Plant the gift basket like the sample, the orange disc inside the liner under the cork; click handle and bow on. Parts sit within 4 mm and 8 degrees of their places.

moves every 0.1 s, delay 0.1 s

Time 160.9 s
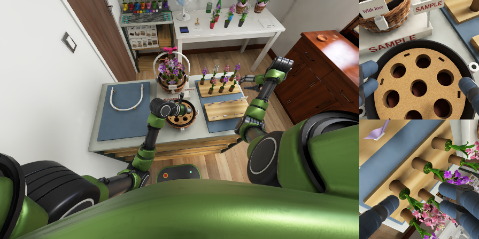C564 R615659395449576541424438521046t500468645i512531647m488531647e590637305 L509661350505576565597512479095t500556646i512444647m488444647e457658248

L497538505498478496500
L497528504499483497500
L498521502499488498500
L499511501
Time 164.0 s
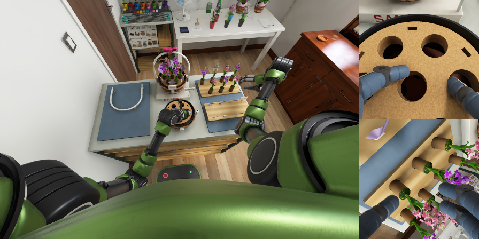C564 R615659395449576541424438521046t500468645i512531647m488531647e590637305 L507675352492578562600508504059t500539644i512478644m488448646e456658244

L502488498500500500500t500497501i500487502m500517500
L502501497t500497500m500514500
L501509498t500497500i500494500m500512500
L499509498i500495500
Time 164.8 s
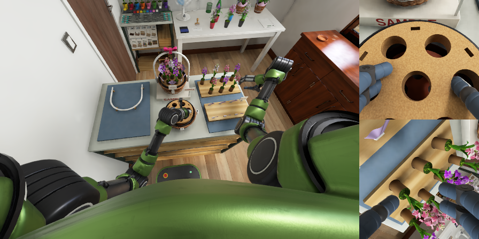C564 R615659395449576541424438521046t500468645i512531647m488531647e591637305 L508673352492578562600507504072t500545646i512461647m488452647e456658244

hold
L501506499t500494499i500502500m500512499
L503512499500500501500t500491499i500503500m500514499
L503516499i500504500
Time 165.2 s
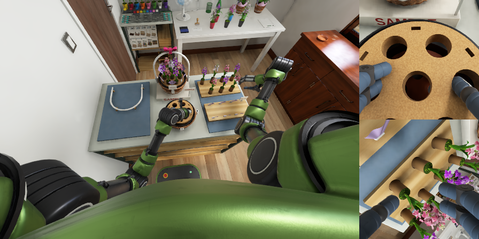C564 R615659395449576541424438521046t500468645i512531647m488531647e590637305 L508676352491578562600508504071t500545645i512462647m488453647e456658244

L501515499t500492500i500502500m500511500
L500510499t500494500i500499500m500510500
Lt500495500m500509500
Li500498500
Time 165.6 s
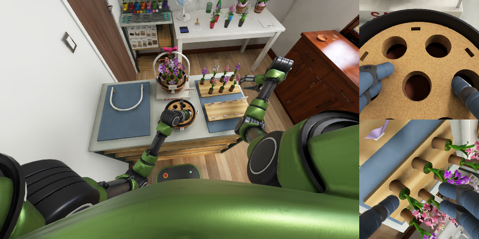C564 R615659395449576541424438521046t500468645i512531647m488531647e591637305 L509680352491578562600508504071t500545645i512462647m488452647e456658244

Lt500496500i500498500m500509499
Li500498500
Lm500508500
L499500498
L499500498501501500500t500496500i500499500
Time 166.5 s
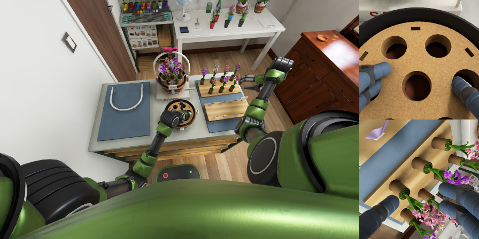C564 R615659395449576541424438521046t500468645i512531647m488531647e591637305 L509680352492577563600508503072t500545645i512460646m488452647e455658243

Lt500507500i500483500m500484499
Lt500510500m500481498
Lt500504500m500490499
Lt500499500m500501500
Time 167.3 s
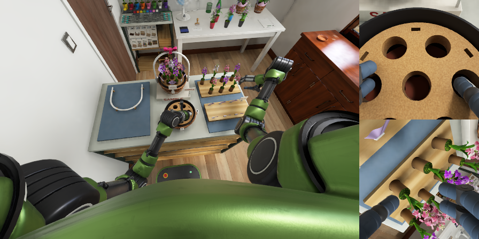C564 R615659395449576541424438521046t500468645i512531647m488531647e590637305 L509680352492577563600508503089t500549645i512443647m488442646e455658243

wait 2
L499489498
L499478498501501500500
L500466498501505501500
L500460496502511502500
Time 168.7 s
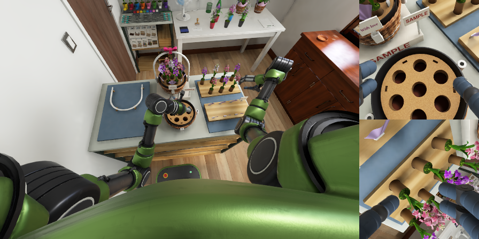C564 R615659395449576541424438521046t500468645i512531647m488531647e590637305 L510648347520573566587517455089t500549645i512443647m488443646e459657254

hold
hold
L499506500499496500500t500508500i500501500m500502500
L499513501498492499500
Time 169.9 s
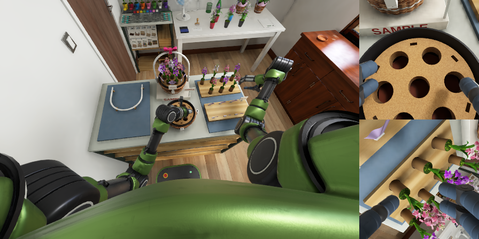C564 R615659395449576541424438521046t500468645i512531647m488531647e590637305 L508671351495577563600509497096t500557646i512444646m488444646e456658245

L499511501
hold
hold
hold
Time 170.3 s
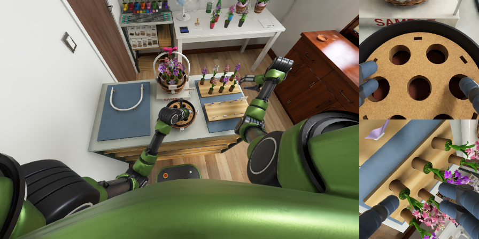C564 R615659395449576541424438521046t500468645i512531647m488531647e590637305 L508674352492578563600508503096t500557646i512444646m488444646e456658244

L499507495
L499514493
L498517496
L498515502
L498509504
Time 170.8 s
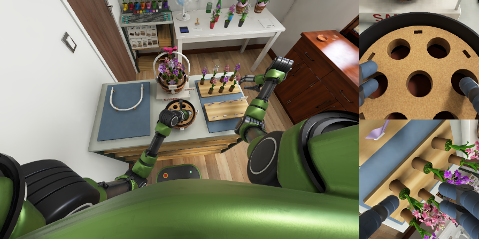C564 R615659395449576541424438521046t500468645i512531647m488531647e590637305 L508678351492578563600508503096t500557646i512444646m488444646e455658242

hold
hold
hold
hold
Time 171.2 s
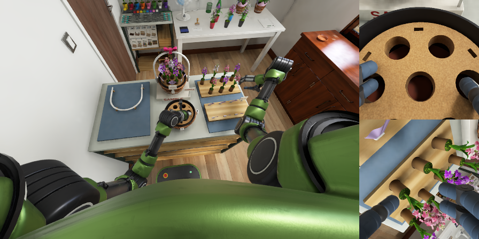C564 R615659395449576541424438521046t500468645i512531647m488531647e590637305 L508680352492578563600508503096t500557646i512444646m488444646e455658243

hold
Lt500496500i500505500m500505500
Lt500488500i500512500m500512500
Lt500489501i500509501m500509501
Lt500498500i500502500m500503500
Lt500498500i500502500m500503500
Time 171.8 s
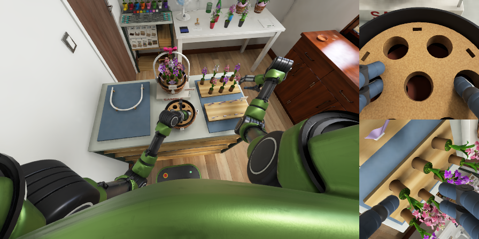C564 R615659395449576541424438521046t500468645i512531647m488531647e590637305 L508680352492578563600508503078t500548646i512453647m488452647e455658243

Lt500481498i500515499m500517499
Lt500463492i500528496m500529496
Lt500458488i500532494m500535494
L500498499t500468492i500518497m500531496
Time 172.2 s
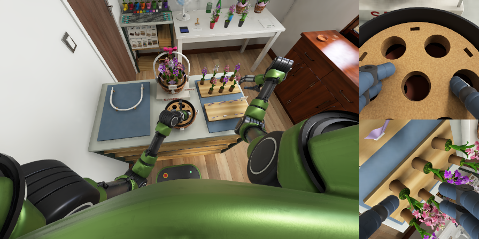C564 R615659395449576541424438521046t500468645i512531647m488531647e590637305 L508680352492578563600508503058t500539644i512479643m488449646e455658243

L499492499t500473494i500508499m500535496
L498484499t500482497i500496502m500531497
L498476499t500489499i500490502m500526498
L499473499t500495500i500486503m500521499
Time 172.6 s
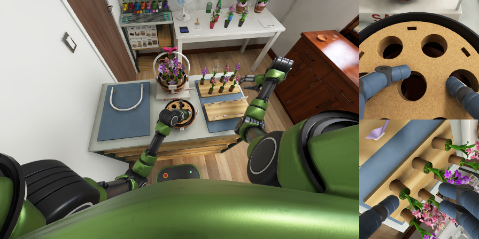C564 R615659395449576541424438521046t500468645i512531647m488531647e590637305 L508676352492578563600508503058t500539644i512479644m488448646e456658244

L499478499500499500500t500497500i500487502m500519499
L498488499500498500500t500497501i500490502m500516500
L498500499t500496500i500493501m500514500
L498509498t500496500i500495500m500512500
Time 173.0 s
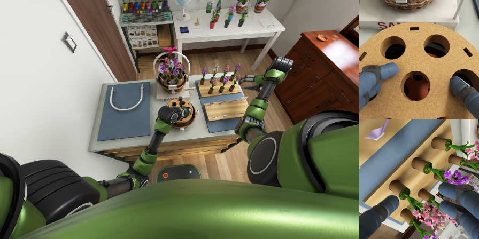C564 R615659395449576541424438521046t500468645i512531647m488531647e590637305 L507671352491578562600508504068t500544646i512466646m488452647e456658245

L498509498i500496500
Lt500496500
Lm500510500
hold
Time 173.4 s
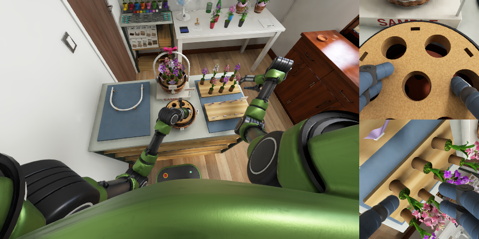C564 R615659395449576541424438521046t500468645i512531647m488531647e591637305 L507673352491578562600508504071t500545646i512462646m488452647e456658244

Li500499500
hold
L500503499t500496500m500509500
L502509499500501500500i500499500
L503515499
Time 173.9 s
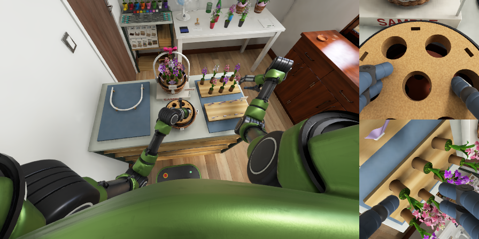C564 R615659395449576541424438521046t500468645i512531647m488531647e590637305 L507675352491578562600508504071t500545646i512462646m488452647e456658244

L502516499
L500513498
L499507498
hold
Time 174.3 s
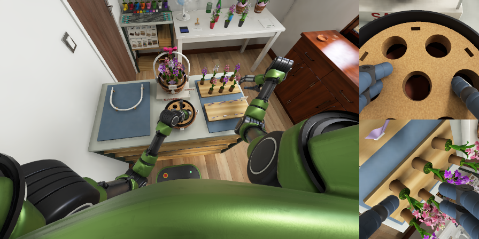C564 R615659395449576541424438521046t500468645i512531647m488531647e590637305 L508679352492578562600508504071t500545646i512461646m488452647e455658243

L499500499
hold
hold
Lt500507500i500489500m500491500
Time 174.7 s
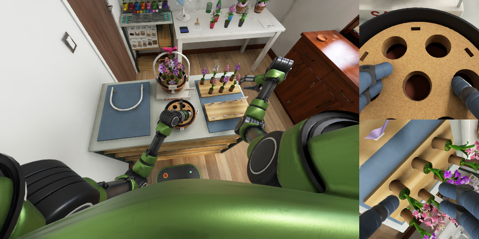C564 R615659395449576541424438521046t500468645i512531647m488531647e590637305 L508680352492578562600508503071t500545646i512461646m488452647e455658243

Lt500511499i500481500m500484499
Lt500515499m500481498
Lt500505500m500489499
Lt500498500m500501500
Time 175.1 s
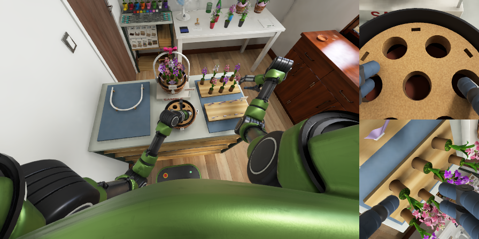C564 R615659395449576541424438521046t500468645i512531647m488531647e590637305 L508680352492578562600508503101t500558645i512444647m488436646e455658243

Lt500493500m500506501
hold
Lt500497500m500504500
Lm500502500
hold
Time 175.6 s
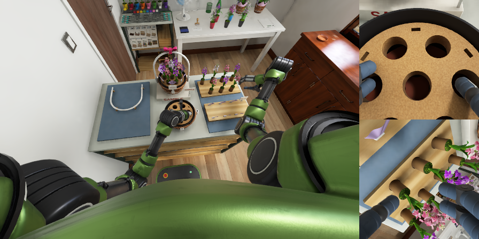C564 R615659395449576541424438521046t500468645i512531647m488531647e590637305 L508680352492578562600508504091t500551645i512443646m488442646e455658243

hold
L499489499
L499478499500501500500
L499466498501506501500
L500460496502512502500
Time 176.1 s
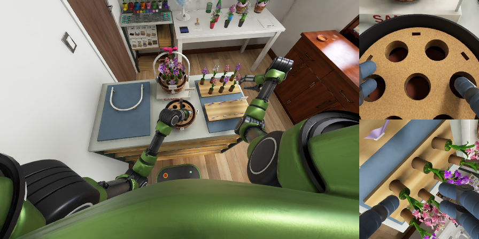C564 R615659395449576541424438521046t500468645i512531647m488531647e590637305 L508674352493578563600508502091t500551645i512443646m488442646e456658244

L500453493503521503500
L501449490504528504500
L500449489505530504500
L500454490505529504500
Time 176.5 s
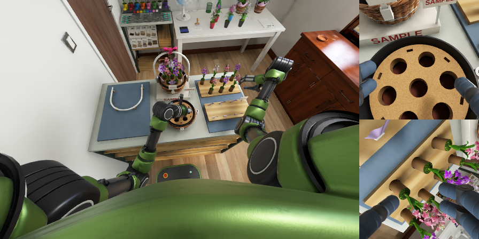C564 R615659395449576541424438521046t500468645i512531647m488531647e590637305 L509657349508575566596513474091t500551645i512443646m488442646e457658249

L500464492504523503500
L499474494503517502500
L499485495
L499493497500504501500
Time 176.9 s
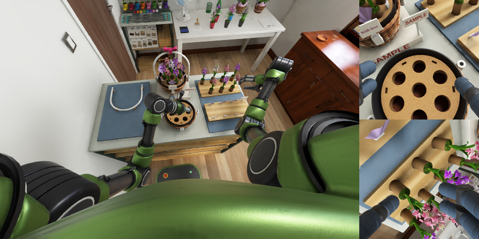C564 R615659395449576541424438521046t500468645i512531647m488531647e590637305 L509647347521572566587517454091t500551645i512443646m488442646e458657254

hold
hold
hold
R495503500501498497500 L495500503499496497500t500495500i500505500m500505500
R490508500502496493500 L490501508498491494500t500487500i500513500m500513500
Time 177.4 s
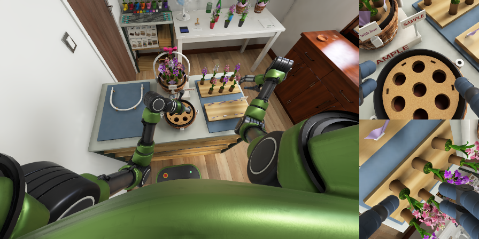C564 R615659395450576541424438521046t500468645i512531647m488531647e590637305 L509647347521573565587517453091t500551645i512443646m488442646e459657255

R482514501503493487500 L483503514495485489500
R477519502504490482500 L476504519494480485500t500488500i500513500m500513500
R471525502505487477500 L471505523492475482500t500488500i500512500m500512500
R467529502506486474500 L468506526492473480500t500488500i500512500m500512500
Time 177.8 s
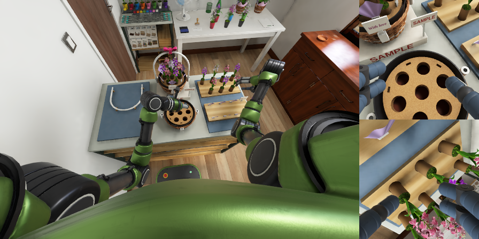C564 R609664396458582540414450512046t500468645i512531647m488531647e582642301 L503648352519574565595503469064t500537645i512456646m488456646e456657254

R464530503507485473500 L466506528491471479500t500488500i500512500m500512500
R464528504508486473500 L466506529492471478500t500488500i500512500m500512500
R468522509508487475500 L465506529492470478500t500488500i500512500m500512500
R473516514507490479500 L465506529492471478500t500495500i500512500m500512500
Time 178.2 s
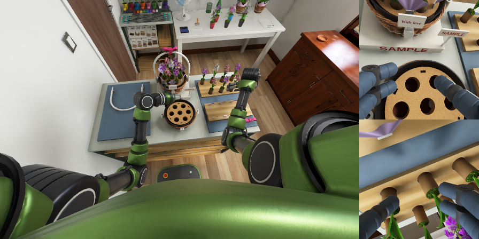C564 R598675397478588541402479493046t500468645i512531647m488531647e571649292 L492650362516576562597477503036t500523645i512470647m488470647e455657254

R480509516506493484500 L464507528491471478500t500495500i500512500m500512500
R486505515504495489500 L464507529492471477500t500496499i500502500m500502500
R493502509503497493500 L464508529492471477500t500483493i500510496m500510496
R497500504 L464508528493471478500t500499500i500502500m500502500
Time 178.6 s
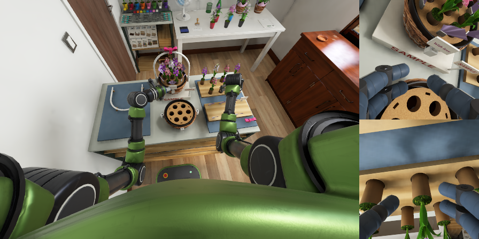C564 R592678402491589546401498484046t500468645i512531647m488531647e567650291 L480653372516578560580454538019t500516645i512480647m488480647e453657255

L467507525493474480500t500489495i500512496m500512496
L470506522494477482500t500508504i500499502m500499502
L477504517496482485500t500498500i500502500m500502500
L483503512497487490500t500490495i500508497m500508497
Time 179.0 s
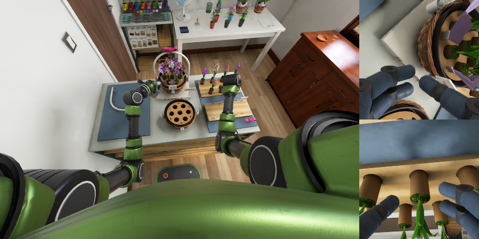C564 R592678403492588547401500483046t500468645i512531647m488531647e567650291 L469656381517579558552442563006t500510643i512487645m488487645e452656258

L491502506499493494500t500505501i500499501m500499501
Lt500508503
L498500499500499499500
Lt500505502
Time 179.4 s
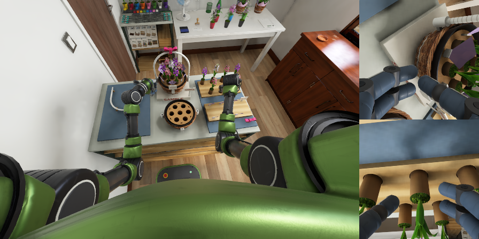C564 R592678403492588547401500483046t500468645i512531647m488531647e567650291 L466657383518579558542440568009t500513644i512487646m488487646e452656259

hold
L500499499
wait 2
R501499499
L500499499
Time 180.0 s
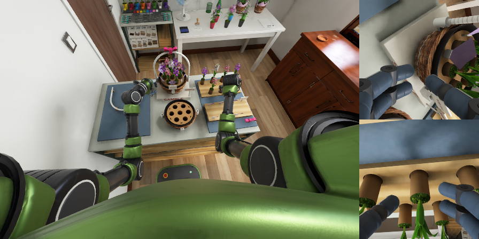C564 R592679403492588547401500483046t500468645i512531647m488531647e567650291 L466657383518579558542440568013t500516645i512486646m488485646e452656259

hold
L500499499
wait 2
R498504505
R498509511
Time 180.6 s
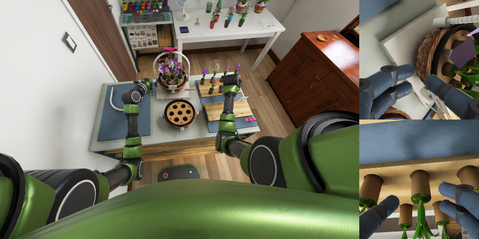C564 R592679403492588547401500483046t500468645i512531647m488531647e567650291 L466657383518579558542440568013t500516645i512486646m488485646e452656259

R497513517
R497514518
R497514514
R498512509
